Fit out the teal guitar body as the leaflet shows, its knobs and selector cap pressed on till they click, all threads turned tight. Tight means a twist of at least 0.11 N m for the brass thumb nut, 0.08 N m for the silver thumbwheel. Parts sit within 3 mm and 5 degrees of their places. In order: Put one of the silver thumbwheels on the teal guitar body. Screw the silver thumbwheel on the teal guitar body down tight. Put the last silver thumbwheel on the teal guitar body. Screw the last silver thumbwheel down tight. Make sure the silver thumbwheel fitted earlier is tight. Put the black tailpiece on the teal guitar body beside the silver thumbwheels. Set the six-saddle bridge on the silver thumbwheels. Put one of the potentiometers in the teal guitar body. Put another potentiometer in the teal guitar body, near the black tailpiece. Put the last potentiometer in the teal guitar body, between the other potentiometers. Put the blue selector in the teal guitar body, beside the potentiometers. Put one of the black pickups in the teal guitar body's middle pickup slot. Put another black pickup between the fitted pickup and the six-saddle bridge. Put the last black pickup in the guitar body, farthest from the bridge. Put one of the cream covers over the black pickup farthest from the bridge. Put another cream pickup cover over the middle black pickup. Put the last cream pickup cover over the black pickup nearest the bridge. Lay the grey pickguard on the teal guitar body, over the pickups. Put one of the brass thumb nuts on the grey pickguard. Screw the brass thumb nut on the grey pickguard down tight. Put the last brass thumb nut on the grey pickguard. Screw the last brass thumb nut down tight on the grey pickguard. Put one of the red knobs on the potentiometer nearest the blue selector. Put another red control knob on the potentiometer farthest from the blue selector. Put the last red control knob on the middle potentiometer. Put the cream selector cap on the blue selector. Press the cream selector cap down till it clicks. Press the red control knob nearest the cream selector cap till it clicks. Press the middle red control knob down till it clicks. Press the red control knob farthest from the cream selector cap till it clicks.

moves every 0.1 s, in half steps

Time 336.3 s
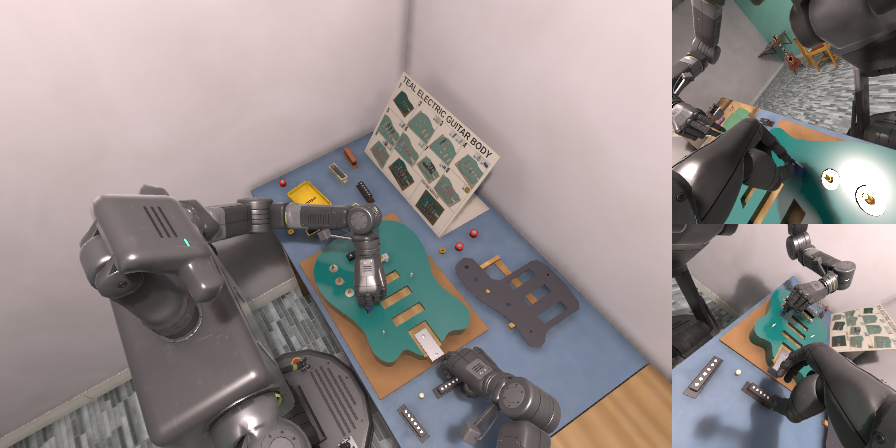C556 R547732297500600500447500585026t515526624i523567625m506567626r490540566l479539559e530676210 L499746350505598481501519598000t515462624i516447625m507455564r490458557l478459552e428718401

L497504503503500501500
L498502501505500503500
L499504498510500505500
L500508494513500508500
L503510495513500508500
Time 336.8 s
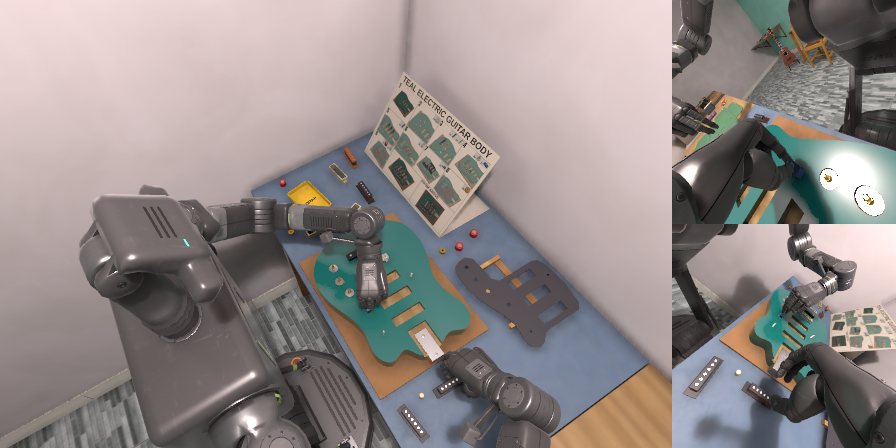C556 R547732297500600500447500585026t515526624i523567625m506567626r490540566l479539559e530676210 L499747349500599488500512599000t514461623i516446626m507455564r490458557l478459552e430717401

L501510497511500507500
L498508501t502495499
L496506501503500501500
hold
hold
L497502503
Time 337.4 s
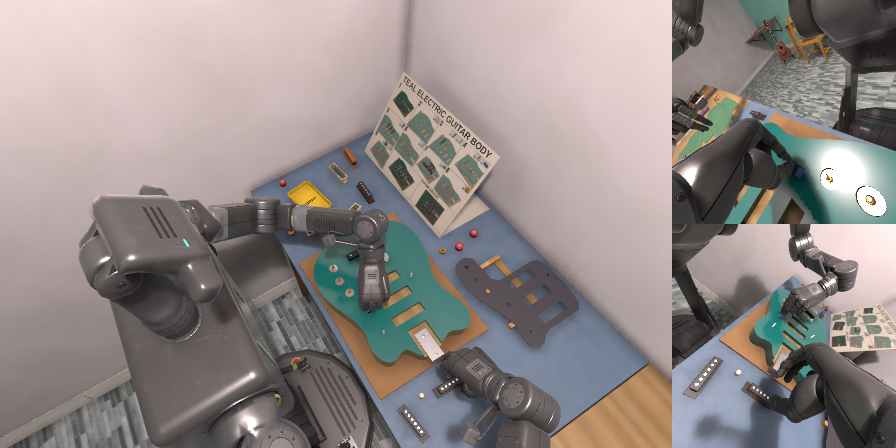C556 R547732297500600500447500585026t515526624i523567625m506567626r490540566l479539559e530676210 L500748349498600493500507600000t514459623i516445626m507455564r490458557l478459552e433717401

L497498503
L497494503
L496488501
L498482501
R498498501 L498480501
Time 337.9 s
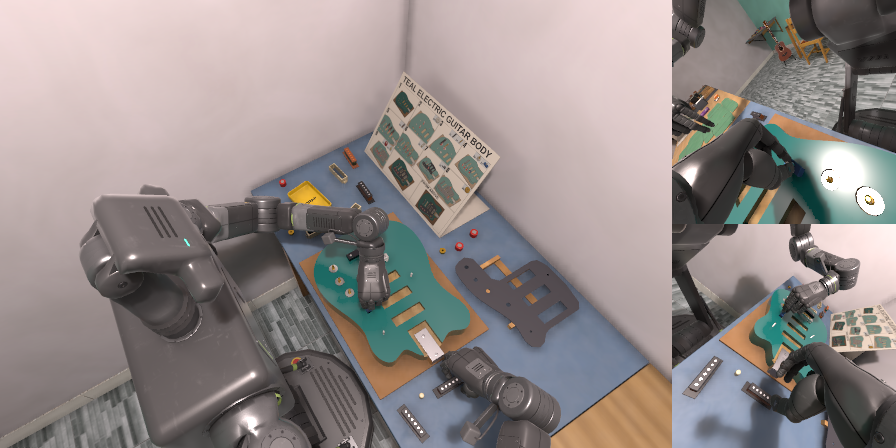C556 R547732298500600500447500585026t515526624i523567625m506567626r490540566l479539559e530676210 L499746349498600493500507600000t515461624i516446626m507455564r490458557l478459552e433716401

L498484501
L498488501
L498492501t502495498i501507498
Lt502497499i501505499m500500501r500500501l500500501
Lt501497499m500501502r500501502
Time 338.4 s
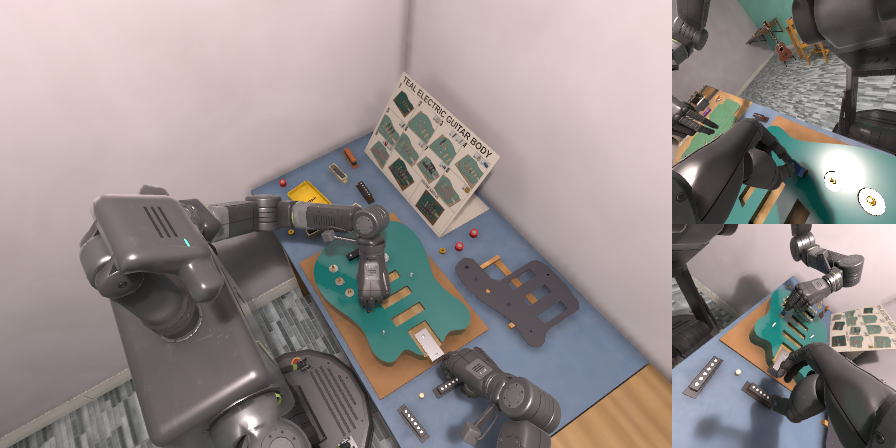C556 R547732297500600500447500585026t515526624i523567625m506567626r490540566l479539559e530676210 L500743349498600493499507600000t516462624i516447626m507455564r490458557l478459552e434715401

Lm500501503l501501502
Lt500496499r500501502
hold
L496498501
hold
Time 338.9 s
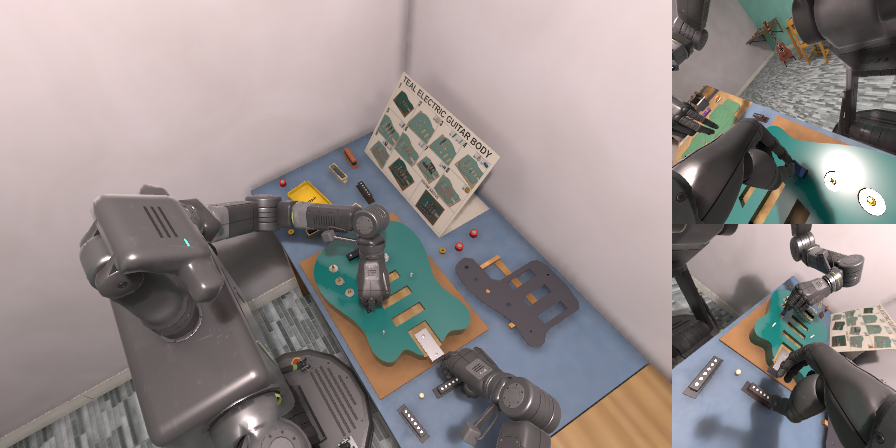C556 R547732297500600500447500585026t515526624i523567625m506567626r490540566l479539559e530676210 L499743349498600492500508600000t516463624i517447626m507456567r490459560l479460555e434716401

hold
hold
L496496501494504495500
L495496504489506491500
L494496506484506488500
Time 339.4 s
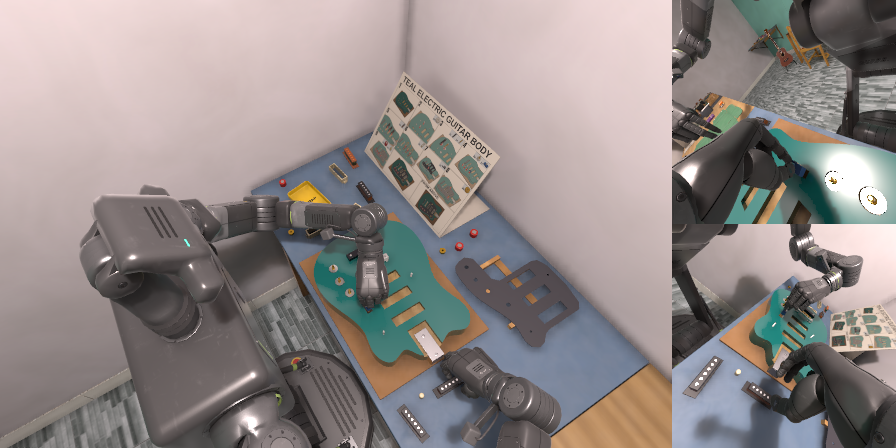C556 R547732297500600500447500585026t515526624i523567625m506567626r490540566l479539559e530676210 L499743349502599487503513599000t516463624i517447626m507456567r490459560l479460555e433716402

L494498506484506488500
L495498504486506488500t500495498
L497498503486506490500
L497502503492504494500
L496508501t501495499
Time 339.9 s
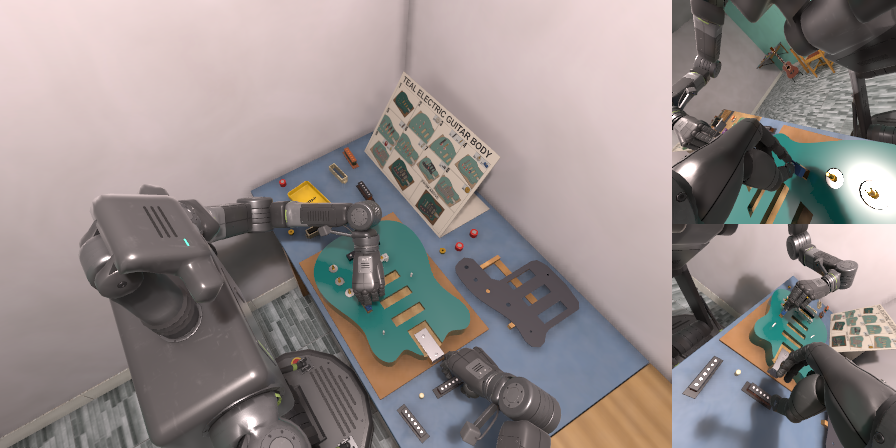C556 R547732297500600500447500585026t515526624i523567625m506567626r490540566l479539559e530676210 L499743350509597476509523597000t515462624i517447626m507456567r490459560l479460555e428718402

L498510501i501505498
L498508501t501494499m500500499r500499499
L498506501l500499499
L496504501
L497502503i500506498
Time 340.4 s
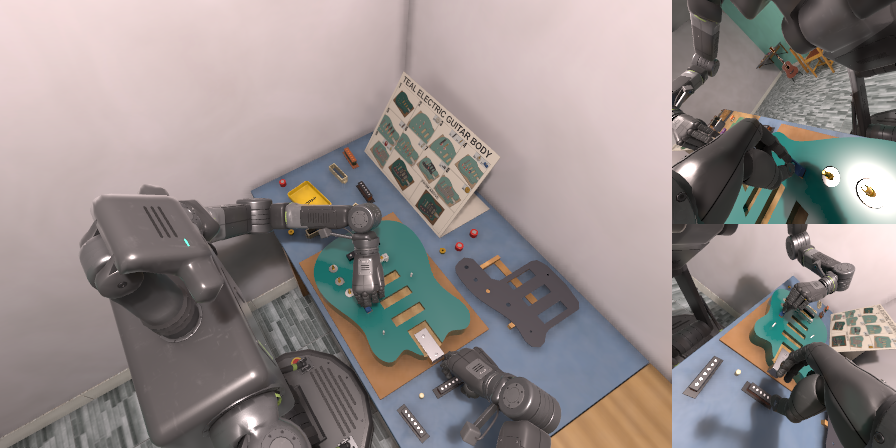C556 R547732297500600500447500585026t515526624i523567625m506567626r490540566l479539559e530676210 L499746350508597476509523597000t516462624i517447626m507456566r490458559l478459554e427718401

L497502503
L497504503503500501500
L498504501508500504500
L501506496511500507500
L502508493513500508500
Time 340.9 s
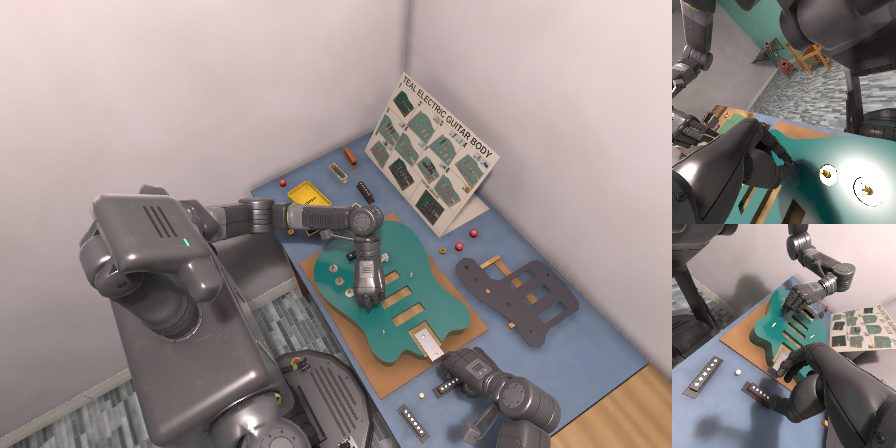C556 R547732297500600500447500585026t515526624i523567625m506567626r490540566l479539559e530676210 L499747350506598481508519598000t516462624i516447626m507456566r490458559l478459554e429718401

L503508495513500507500
L501506497509500503500
L497502499505500503500
hold
hold
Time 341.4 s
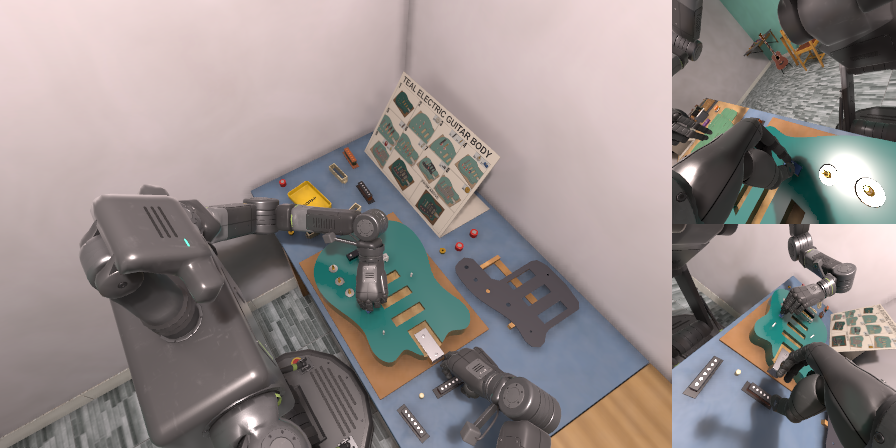C556 R547732297500600500447500585026t515526624i523567625m506567626r490540566l479539559e530676210 L499749349502599488508512599000t516462624i516447626m507456566r490458559l478459554e432717401

hold
R500500513502504499500t500498500i500502500m500502500 Lt500497499i500503499
R503506524502510499500 Lt500499500i500501500
R503524524500510500500 Lt500501500i500499500
R501542516500508500500 Lt500502500i500498500
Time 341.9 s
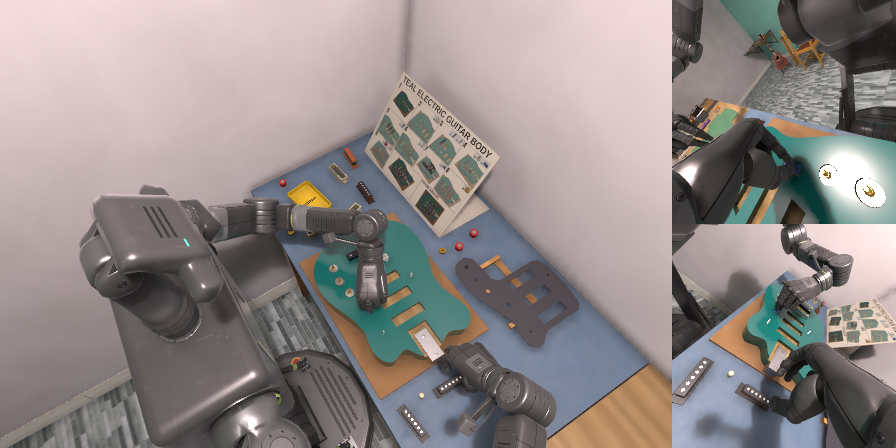C556 R548736301500600500452500588029t515525624i523569625m506569626r490540566l479539559e531678212 L499749349502599488508512599000t515463625i516445626m507456566r490458559l478459554e432717401

R501556510 L498496501t500503500
R497560505 Lt500503500i499497500
R498550501 L498492501t500505500i499493500m500500502r500500502l500500502
R498532501 L498488501t500503500m500499504r500501505
R496514501 L497482503
